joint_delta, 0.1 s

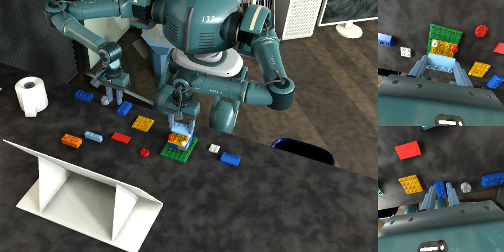R joints 84 59 -92 131 -97 87 72, 337 -205 87, 0 0 -100, 1 -100 0, 27. L joints 87 31 -92 115 86 -88 84, 376 77 93, 0 0 -100, 1 -100 0, 62. Torso joints 286. Base. Camera 1390 462 1169, -67 -24 -70, -37 93 4

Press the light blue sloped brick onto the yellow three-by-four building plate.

R495620489523492485405500 L489498491488484512492490 B500500500
